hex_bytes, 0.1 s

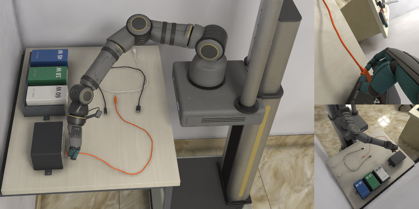R -237 1236 995, -30 95 -6, 11 -3 -99, 7, tips 14 25 91, 15 50 92, 5 38 53. Base. Camera 1281, 3 70 71, 100 -5 0

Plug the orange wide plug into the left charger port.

7E0803807800800800FFF800800800800800800800800800800800800
